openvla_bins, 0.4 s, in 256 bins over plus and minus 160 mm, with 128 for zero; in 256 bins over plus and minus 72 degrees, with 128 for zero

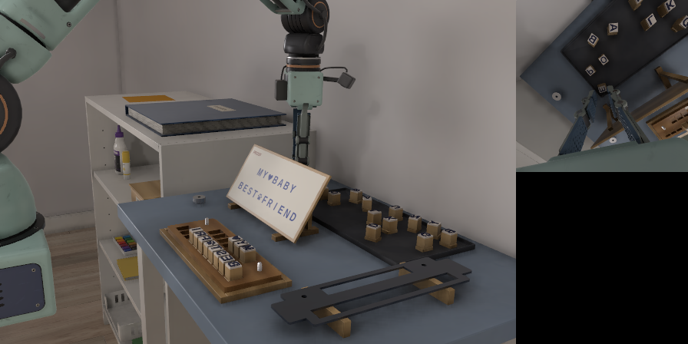R 81 -12 1013, -1 97 26, 7 26 -96, 25. Base. Camera 333, 0 -96 -26

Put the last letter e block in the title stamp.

128 138 131 128 127 128 47 128 128 128
